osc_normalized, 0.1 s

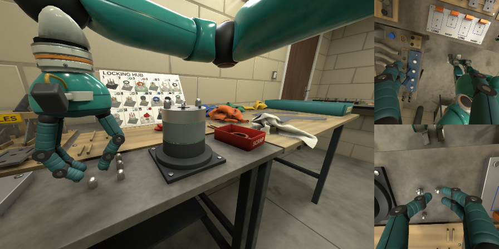R 425 -55 893, 0 0 -100, 18 98 0, 17, tips 0 -18 145, 12 17 147, -12 16 147. L 339 403 1263, 0 0 -100, 0 -100 0, 126, tips 0 75 145, 12 -74 147, -12 -74 147. Base. Head -40 15. Camera 175 -60 1017, 74 -62 -26, -64 -77 0

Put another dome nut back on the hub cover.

[0.005, -0.002, -0.045, 0.000, 0.000, 0.000, 0.73, 0.000, 0.000, 0.000, 0.000, 0.000, 0.000, 0.000, 0.000, 0.000, 0.000, 0.000, 0.000, 0.000, 0.000, 0.000, -1.00, 0.000, 0.000, 0.000, 0.000, 0.000, 0.000, 0.000, 0.000, 0.000, 0.000, 0.000, 0.000, 0.000, 0.000]
